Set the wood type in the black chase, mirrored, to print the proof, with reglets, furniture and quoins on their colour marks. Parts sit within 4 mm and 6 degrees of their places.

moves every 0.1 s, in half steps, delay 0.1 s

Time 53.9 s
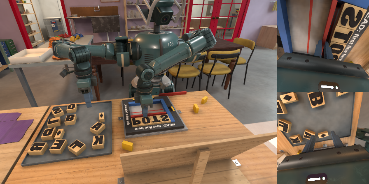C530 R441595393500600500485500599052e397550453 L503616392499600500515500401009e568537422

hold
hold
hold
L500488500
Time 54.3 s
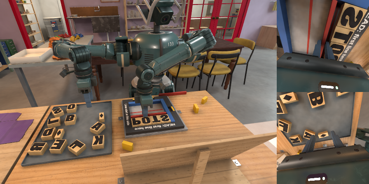C530 R441595393500600500485500599052e397550453 L503616392499600500515500401014e568537422

L502474503
L508472516
L514482529
L517496532
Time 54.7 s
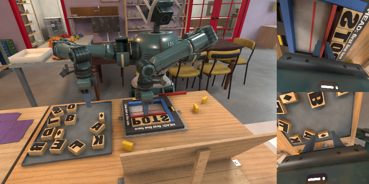C530 R441595393500600500485500599052e397550453 L504612393499600500515500401014e569534423

L516510528
L510522515
L504528502
L501522490
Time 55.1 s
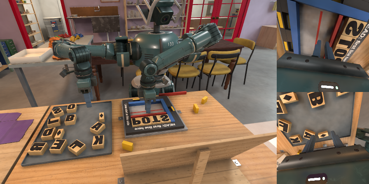C530 R441595393500600500485500599052e397550453 L507614399499600500515500401014e573532423

L502510484
L503502483
L502502484
L501500487
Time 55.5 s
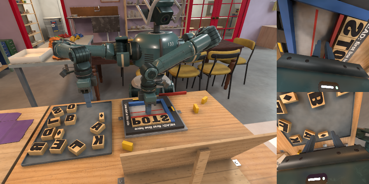C530 R441595393500600500485500599052e397550453 L507617396499600500515500401014e573534422

L500500493
hold
hold
hold
L501500504
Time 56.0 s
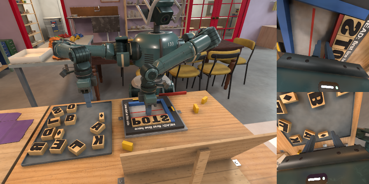C530 R441595393500600500485500599052e397550453 L507617395499600500515500401014e572535422

L499498510
L498484508
R502502499502500499507 L502468506e504476509
R512510499500498500500 L515446504
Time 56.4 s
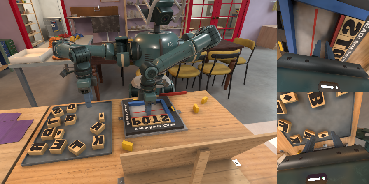C530 R441595392500600500485500599052e397550453 L507614396499600500515500401014e573534422

R526520499500494500500 L533430507
R542536501500492500500 L563440511
R550548500498490501500 L587462514
R538544499498492501500 L598480517
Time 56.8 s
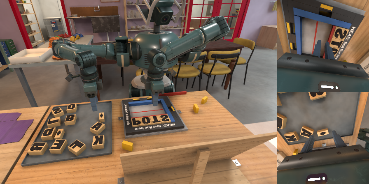C530 R447601392500600500480500598059e398548450 L517602398499600500515500401014e581526426

R520530501 L600490517e590478527
R507516500 L602492516e589482532
L602494516e588488535
L603494518
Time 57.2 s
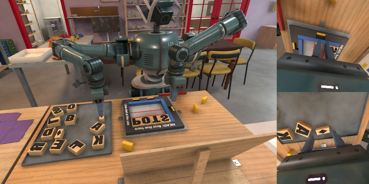C530 R452607392499600499478501597059e400548446 L539599402499600500515500401014e602521431

L602494519501500497500
L600492517
L602492516
L603494518e579512560
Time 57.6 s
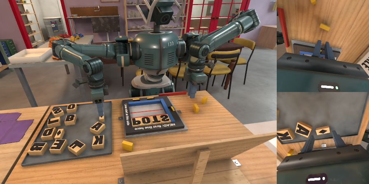C530 R451607392499600499478501597059e400548446 L561598406499600500515500401014e621521441

L603494518e572514565
L602492519e569520567
Re501508497 L600492517
L593494517e559544559
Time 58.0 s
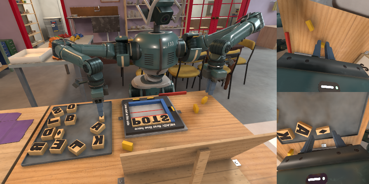C530 R452607392499600499478501597059e400548446 L583596410499600500515500401014e638524456

L582496515e550550550
L558498512
L535498506
L516498502501500497500
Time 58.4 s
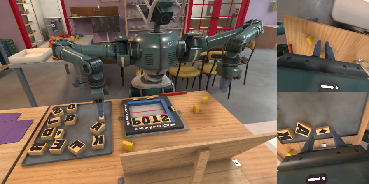C530 R452607392499600499478501597059e399549446 L598595413499600500515500401014e649533468

hold
hold
R501512502
R501522502
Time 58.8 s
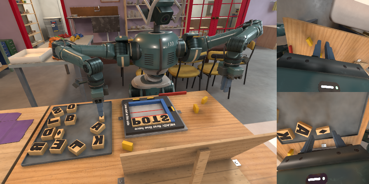C530 R452607392499600499478501597059e399549446 L600595413500600500515500401014e650534469

R500528500
R499528498
R500522500
R500514500
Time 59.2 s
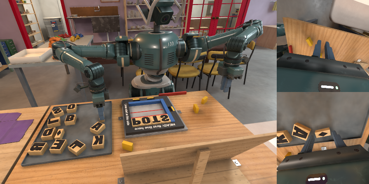C530 R452612392499600499478500597059e399550445 L599595413500600500515500401014e650534469

hold
hold
R500500500500500500485
hold
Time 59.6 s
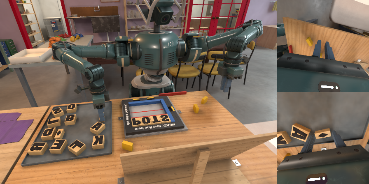C530 R452614392499600499478501597059e399551445 L599595413500600500515500401014e650534469

hold
hold
R500498500
R500484500500500500493
R503468501
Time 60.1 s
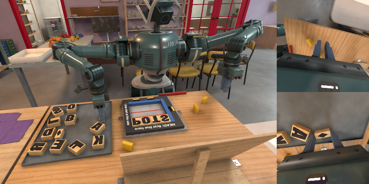C530 R452614392499600499478500597049e399551445 L599595413500600500515500401014e650534469

R517448501
R539436501500502500500
R569450502500504500500e534452461
R590472502502506499500e547452445
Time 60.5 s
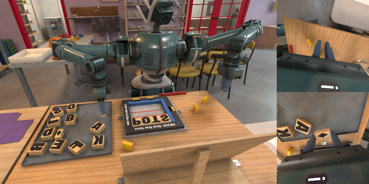C530 R454606392499600499478501598049e401547444 L599595413500600500515500401014e650534469

R600490503502506499500e557458438
R600500503500506500500
R592508504500506500500
R579514503
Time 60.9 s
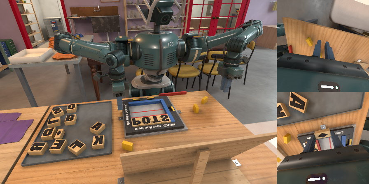C530 R477600393499600499483501598049e413537431 L599595413500600500515500401014e650534469

R552520502501502497500
R526520502
R507512500499502498500
hold
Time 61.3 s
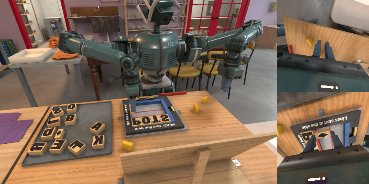C530 R489604393500600500485500599049e421536423 L599595413500600500515500401014e650534469

hold
R500500500
R500502500
R502506499
R502512499
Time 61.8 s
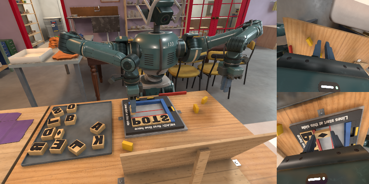C530 R489605393500600499485501599049e421536423 L599595413500600500515500401014e650534469

R502520499
R500526500
R497526499
R497520499
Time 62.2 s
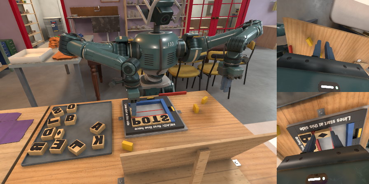C530 R489609393500600499485501599049e422538422 L599595413500600500515500401014e650534469

R497512499
R499508498500498500510
R500504500500498500503
hold
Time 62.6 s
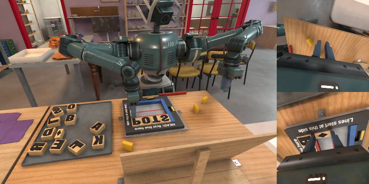C530 R489612393500600499484501599054e422539422 L599595413500600500515500401014e650534469

hold
hold
R500500500
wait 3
R500482500
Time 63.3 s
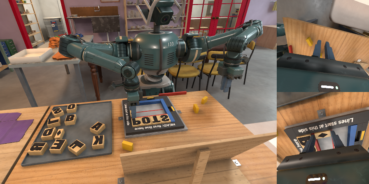C530 R489612393500600499484501599052e422539422 L599595413500600500515500401014e650534469

R494464494500498500500
R471454474500488500500e483488518
R445456453500474500510e475494524
R427472438500466500500
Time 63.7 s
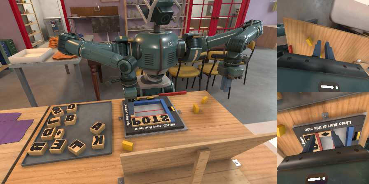C530 R484604389500600499478501598052e420537424 L600595413500600500515500401014e650534469

R421488432500462500500
R419498429500462500500
R417500430498462501500
R417500430498460501500
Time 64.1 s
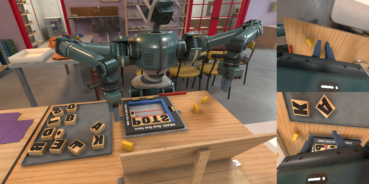C530 R467602374500600500452500588062e415540427 L599595413500600500515500401014e650534469

R418500427498460501500
R418502427498460501500e509504489
R419502429498462501500
R424506433498464501500
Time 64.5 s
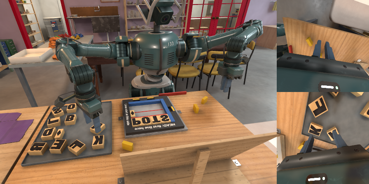C530 R449602359500600500429500570062e414543427 L599595413500600500515500401014e650534469

R432516442499468503500
R456524462499478503500
R479524480498488501500
R494514492
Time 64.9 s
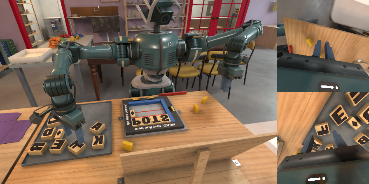C530 R436606349499600500416499555062e418546422 L599595413500600500515500401014e650534469

hold
R502500499
hold
R500502500
R500512500
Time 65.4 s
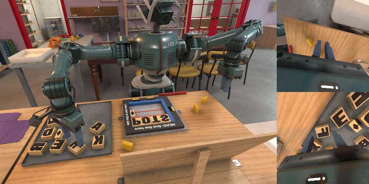C530 R436607348499600499416500554062e419547421 L599595413500600500515500401014e650534469

R501522502500498500500
R501528502
R503528501
R503520501
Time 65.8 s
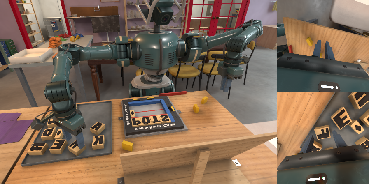C530 R436611349499600499415500553062e418549421 L599595413500600500515500401014e650534469

R501512502500500500482
R500506500
hold
hold
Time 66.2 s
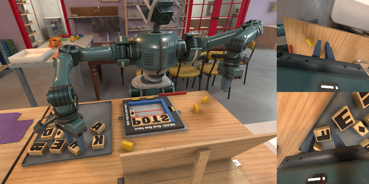C530 R437614349499600499415500553056e418550421 L599595413500600500515500401014e650534469

R500498500
R500484500
R502466503500496500493
R516446513500482500500
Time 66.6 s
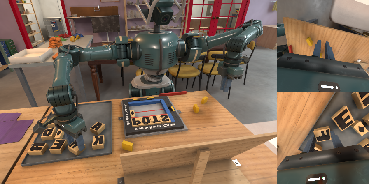C530 R436613349499600499415500553049e418550421 L599595413500600500515500401014e650534469

R534436526500464500500
R554452541502442499500
R566474552502428499500
R573490555502422499500e490488514
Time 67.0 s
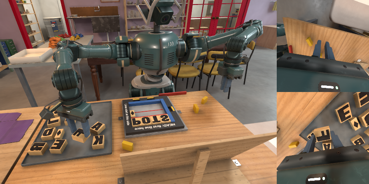C530 R444601354500600499404500529049e416545424 L599595413500600500515500401014e650534469

R571496556500420500500
R574500557500420500500
R573500555502422499500
R573500555502422499500
